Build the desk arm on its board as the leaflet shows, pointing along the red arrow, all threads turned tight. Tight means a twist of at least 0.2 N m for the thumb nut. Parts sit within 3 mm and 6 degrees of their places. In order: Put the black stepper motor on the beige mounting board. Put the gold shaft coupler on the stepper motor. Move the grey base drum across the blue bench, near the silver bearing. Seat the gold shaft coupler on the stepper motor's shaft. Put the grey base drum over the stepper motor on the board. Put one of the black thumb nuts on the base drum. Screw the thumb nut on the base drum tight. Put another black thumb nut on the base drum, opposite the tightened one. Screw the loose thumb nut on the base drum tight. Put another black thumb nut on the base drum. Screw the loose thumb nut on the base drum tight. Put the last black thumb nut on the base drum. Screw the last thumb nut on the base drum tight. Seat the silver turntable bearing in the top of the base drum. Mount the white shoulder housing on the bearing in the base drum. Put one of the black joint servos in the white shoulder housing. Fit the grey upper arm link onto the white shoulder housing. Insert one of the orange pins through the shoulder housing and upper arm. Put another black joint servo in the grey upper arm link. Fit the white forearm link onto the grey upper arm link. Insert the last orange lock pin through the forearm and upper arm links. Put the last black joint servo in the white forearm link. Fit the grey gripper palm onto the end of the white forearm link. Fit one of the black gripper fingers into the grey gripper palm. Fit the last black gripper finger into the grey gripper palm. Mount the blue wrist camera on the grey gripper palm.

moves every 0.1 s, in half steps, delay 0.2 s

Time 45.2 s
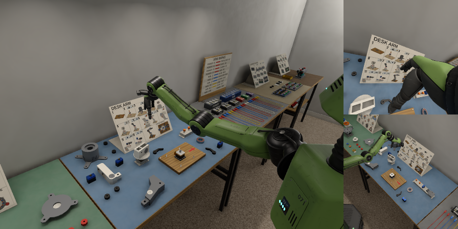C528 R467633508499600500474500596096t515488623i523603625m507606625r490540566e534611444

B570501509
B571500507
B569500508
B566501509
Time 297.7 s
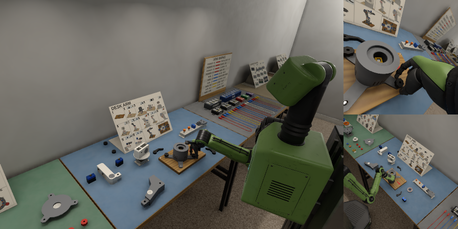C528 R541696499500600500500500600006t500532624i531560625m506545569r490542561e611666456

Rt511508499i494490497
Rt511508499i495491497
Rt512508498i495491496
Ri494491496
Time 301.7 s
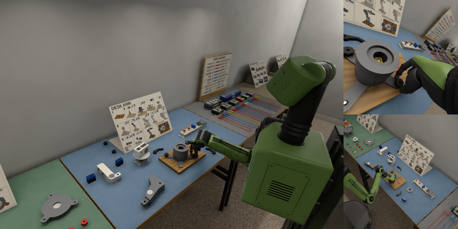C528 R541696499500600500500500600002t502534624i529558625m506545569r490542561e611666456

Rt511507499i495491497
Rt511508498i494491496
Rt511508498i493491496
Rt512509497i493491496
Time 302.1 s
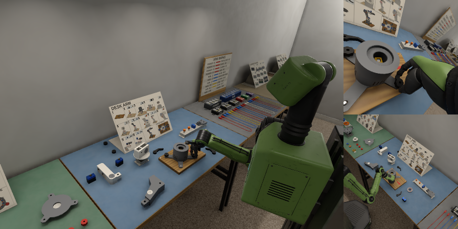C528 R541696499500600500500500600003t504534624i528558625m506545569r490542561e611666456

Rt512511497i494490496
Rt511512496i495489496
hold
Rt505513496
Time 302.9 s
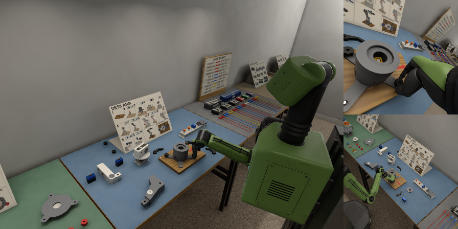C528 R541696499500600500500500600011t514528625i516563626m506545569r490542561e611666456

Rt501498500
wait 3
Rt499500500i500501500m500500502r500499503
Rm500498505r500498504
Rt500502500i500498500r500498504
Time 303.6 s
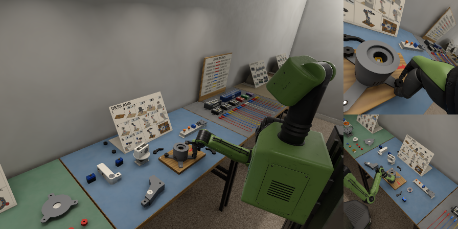C528 R541696499500600500500500600017t516524624i515567625m506545569r490542562e611666456

Rt500505500i500495500
Rt500505500
Rt500505500i500494500
Rt500501500i500498500
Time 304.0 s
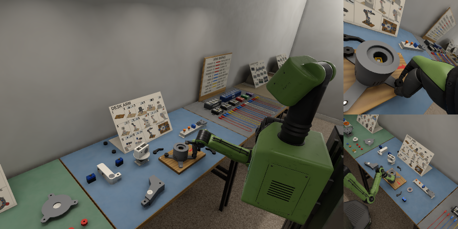C528 R541696499500600500500500600014t515526624i515566626m506543573r490540566e611666456

Rt500505499i501494499
Rt501509498i502490497m500500498r500500497
Rt501512497i502488496m500500497
Rm500500497r500500497
Rt501513496i502487496m500500497r500500497
Rm500500497r500500497
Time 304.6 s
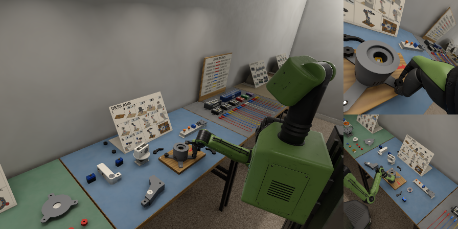C528 R541696499500600500500500600010t515528625i516563626m507543572r490540564e611666456

Rt501513497m500500497
Rm500500497r500500497
hold
Rm500500497r500501497
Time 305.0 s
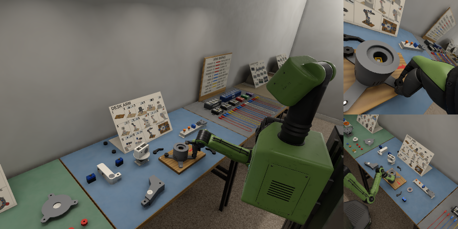C528 R541696499500600500500500600010t515528624i516563626m507543568r490540560e611666456

hold
hold
Rm500501498r500501499
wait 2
Rm500501499r500502499
hold
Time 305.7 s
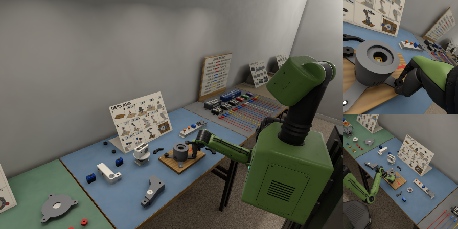C528 R541696499500600500500500600010t515528625i516563626m507544563r490542556e611666456

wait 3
R498498500
hold
hold
Rt501509498i501491498m500500501r500500501
Rt500498500i500502500m500500502r500499502
Rt499495500i501505500m500500503
Rt495496500i505504500r500499502
Rt489500500i510500500m500500502r500500502
Rt486506500i514495500m500500502r500500502
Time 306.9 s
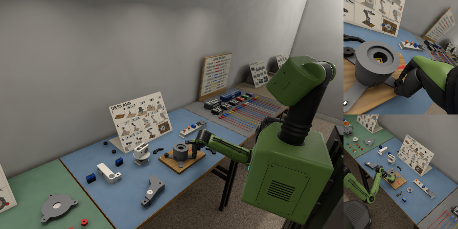C528 R540696499500600500500500600015t515525625i516566626m507545565r490543557e611666456

Rt488508500i512493500
Rt496509500i504491499m500500502r500500501
Rt504511499i496489498r500500501
Rt510513499i492487497
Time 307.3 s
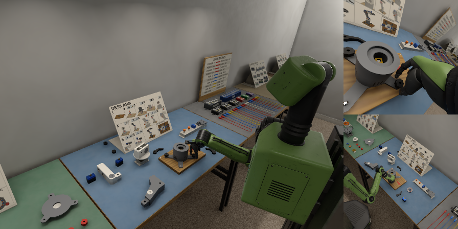C528 R540696499500600500500500600009t500530625i532562626m507545567r490543559e611666456

Rt512508499i494491497
Rr500500501
Rt511507499i494492497m500500501
Rt512508498i494491496
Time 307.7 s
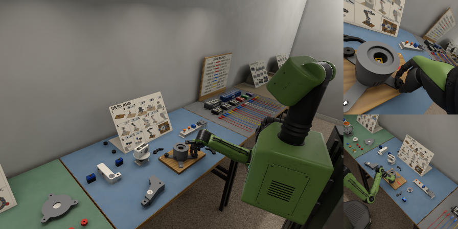C528 R540696499500600500500500600002t502534625i528557626m507545568r490543560e611666456

Rt512509498i493491496
Rt513510497i494490496
Rt513511497i494490496
Rt512513496i495489496
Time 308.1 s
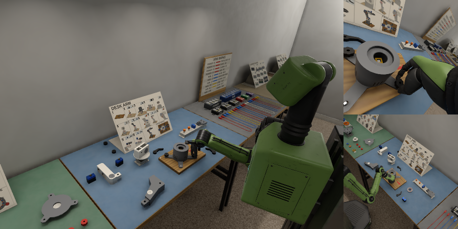C528 R540696499500600500500500600007t506530625i523560626m507545569r490543561e611666456

hold
Rt505500499i497500499
Rt503498499i498503499
Rt502496500i499504500
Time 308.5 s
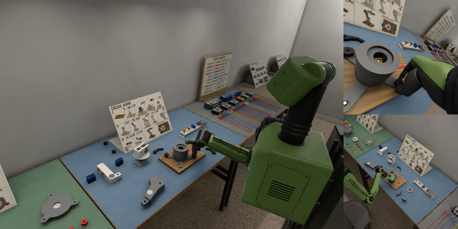C528 R541696499500600500500500600011t514528625i516563626m507545569r490543561e611666456

Rt498497500i502503500
Rt491500500i508501500
Rt486504500i514496500
Rt485508500i514493500
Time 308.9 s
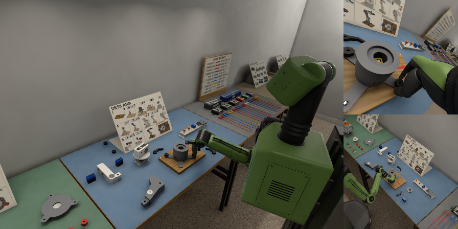C528 R540696499500600500500500600016t516524625i515566626m507545569r490543561e611666456

Rt491508500i508492500
Rt501510499i500490498
Rt508512499i494488497
Rt510512498i493488496
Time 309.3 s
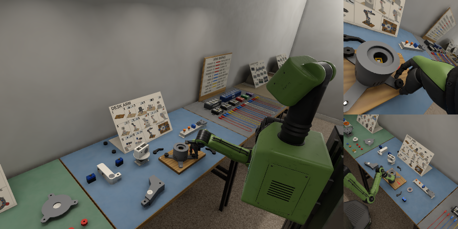C528 R540696499500600500500500600006t500531625i531560626m507545569r490543561e611666456

Rt511508499i494491497
Rt511508499i494491497
Rt512508498i494491496
Rt512508498i493491496
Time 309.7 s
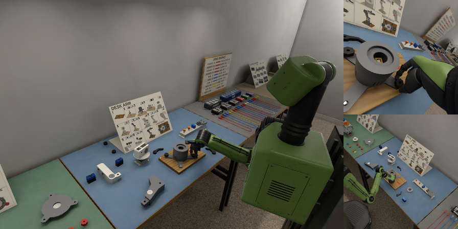C528 R540696499500600500500500600003t503534625i528557626m507545569r490543561e611666456

Rt513509497i493491495
Rt513511497i493490496
Rt513512497i495489496
Rt511514496i496488496
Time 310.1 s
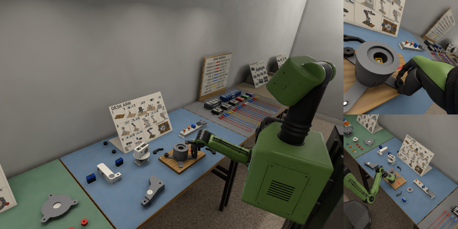C528 R540696499500600500500500600009t507529625i522561626m507545569r490543561e611666456

hold
Rt504499500i498501500
Rt501496500i499504500
Rt499496500i500504500
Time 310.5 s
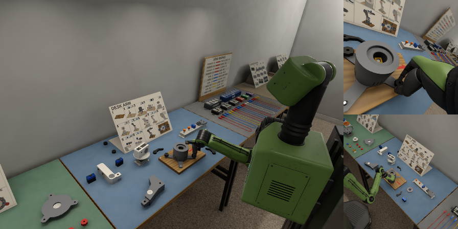C528 R541696499500600500500500600011t516528625i515563626m507545569r490543561e611666456

Rt494498500i506502500
Rt487502500i512498500
Rt484507500i515494500
Rt489509499i511492499
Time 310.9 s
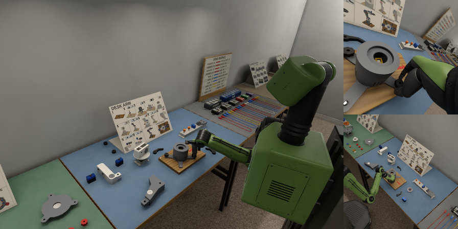C528 R540696499500600500500500600017t513524625i518567626m507545569r490543561e611666456

Rt497510499i503491499
Rt506511499i496489498
Rt510512499i493487497
Rt511508499i494491497
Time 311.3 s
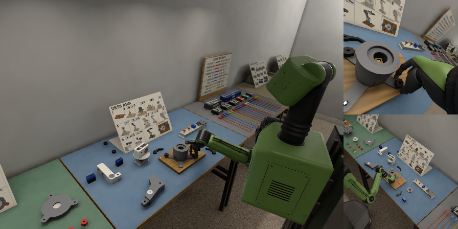C528 R540696499500600500500500600003t500533625i531558625m507545569r490543561e611666456

Rt511507499i494492497
Rt512507499i494492496
Rt512508498i494492496
Rt512509498i493491496
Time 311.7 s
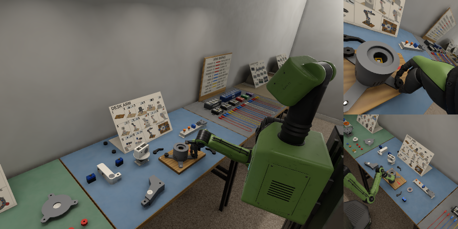C528 R540696499500600500500500600003t504533625i528557626m507545569r490543561e611666456

Rt512510497i493491496
Rt512511497i494490496
Rt511513496i496488496
Ri497488496
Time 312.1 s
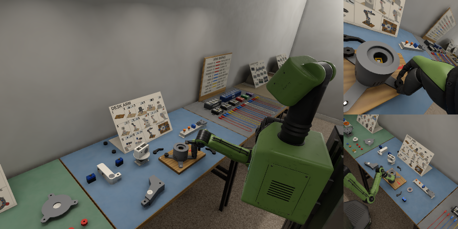C528 R540696499500600500500500600009t510529625i521562626m507545569r490543561e611666456

Rt504499500i497501500
Rt502496500i498504500
Ri499505500
Rt497497499i504503499
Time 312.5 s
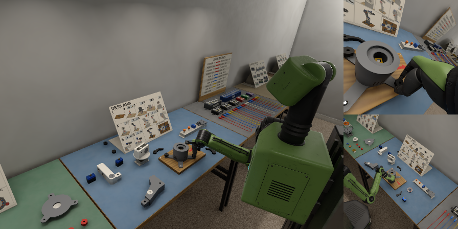C528 R541696499500600500500500600012t516527625i515564626m507545569r490543561e611666456

Rt490500500i510500500
Rt485505500i515495500
Rt485508500i513493500
Rt493509499i506492499
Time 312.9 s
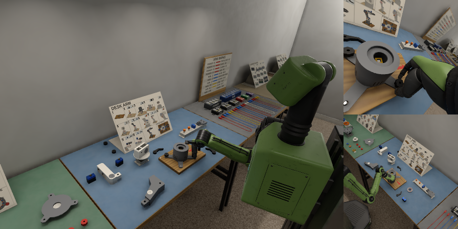C528 R540696499500600500500500600016t510524625i522567626m507545569r490543561e611666456

Rt503511499i498490498
Rt509512499i493487497
Rt512508500
Ri494491497
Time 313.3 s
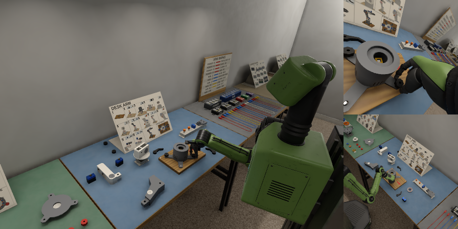C528 R540696499500600500500500600002t501534625i530557625m507545569r490543561e611666456

Rt511507499
Rt512508498i494492496
Ri493491496
Rt513509497i493491496
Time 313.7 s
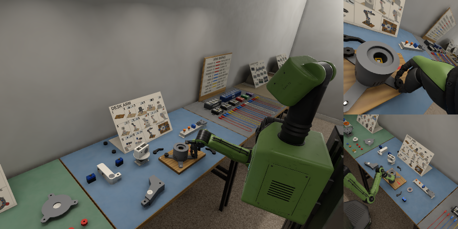C528 R540696499500600500500500600004t504533625i527558626m507545569r490543561e611666456

Rt513511497i493490496
Rt513512496i495489496
Ri496488496
Rt506500499i497500499
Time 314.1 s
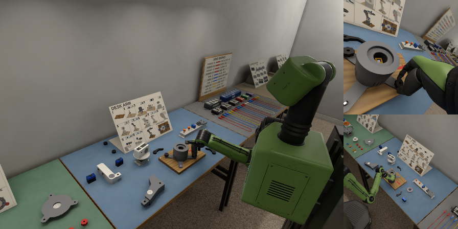C528 R540696499500600500500500600010t510529625i520562626m507545569r490543561e611666456

Rt503498500i498502500
Rt502496500i499504500
Rt499497500i501503500
Rt492499500i507502500
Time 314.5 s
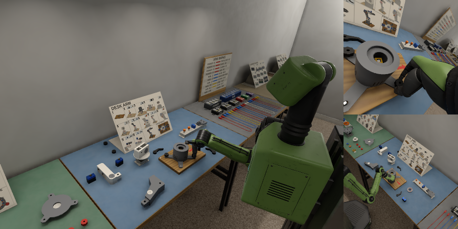C528 R540696499500600500500500600014t516526625i515565626m507545569r490543561e611666456

Rt486503500i513497500
Rt485507500i515494500
Rt490509499i510492499
Rt499510499i501491498
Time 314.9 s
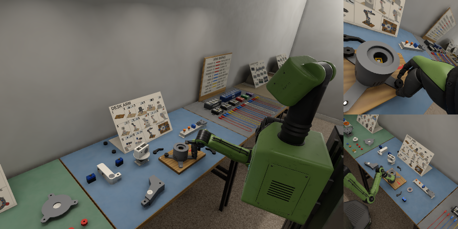C528 R540696499500600500500500600015t506525625i525565626m507545569r490543561e611666456

Rt507512499i495488497
Rt510512499i492487497
Rt511508500i494491498
Rt511508499i494491497
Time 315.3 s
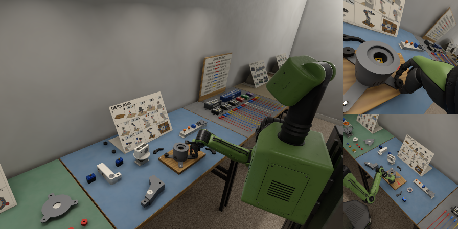C528 R540696499500600500500500600003t502534625i530557625m507545569r490543561e611666456

Rt511508498i494491496
Rt512508498i493491496
Rt513509497
Rt513511497i493490496
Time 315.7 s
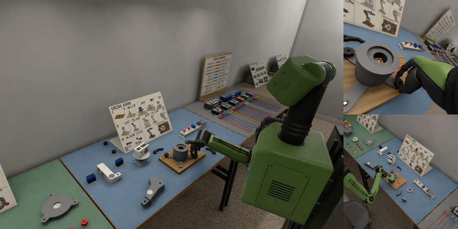C528 R540696499500600500500500600005t504532625i526559626m507545569r490543561e611666456

Rt513512496
Ri495488495
Rt510514496i498487496
Rt505500500i498501500
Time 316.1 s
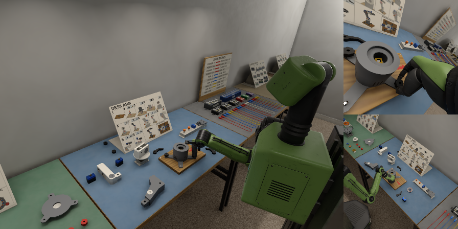C528 R540696499500600500500500600011t511528625i518563626m507545569r490543561e611666456

Rt502497500i499504500
Rt500496500
Rt495498499i505502499
Rt488501500i511499500
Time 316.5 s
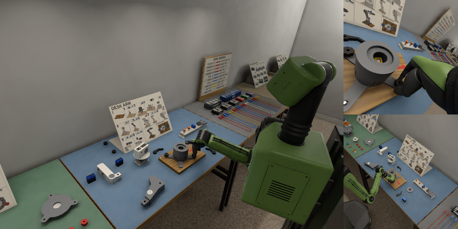C528 R541696499500600500500500600015t517526625i515566626m507545569r490543561e611666456

Rt484506500i515495500
Rt486508500i512493500
Rt495509500i505491499
Rt505511499i497489498
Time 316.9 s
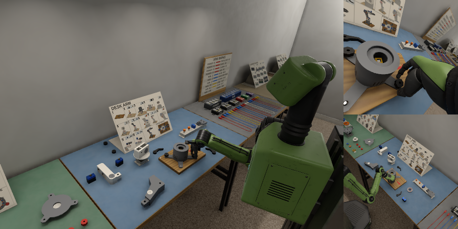C528 R540696499500600500500500600013t503527625i528564626m507545569r490543561e611666456

Rt510513499i493487497
Rt512508499i494491497
Ri494492497
Rt511507499
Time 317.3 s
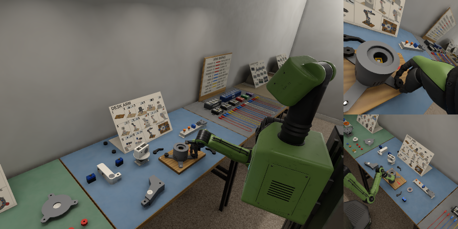C528 R540696499500600500500500600001t502535625i529556626m507545569r490543561e611666456

Rt511508498i494492496
Rt512509498i494491496
Rt512510497i493491496
Rt512511497i493490496
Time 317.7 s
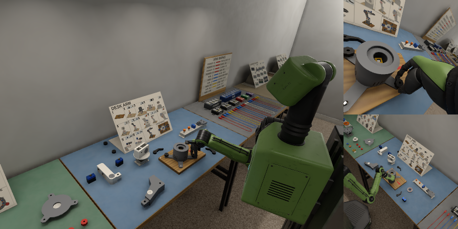C528 R540696499500600500500500600006t505532625i526559626m507545569r490543561e611666456

Rt511512496
Rt509513496i497488496
Rt504500499i498501500
Rt503497500i499504500
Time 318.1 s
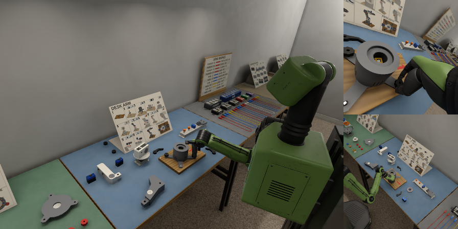C528 R541696499500600500500500600010t513528625i517562626m507545569r490543561e611666456

Rt502496500i499505500
Rt498497500i502503500
Rt491499500i508501500
Rt485504500i514496500
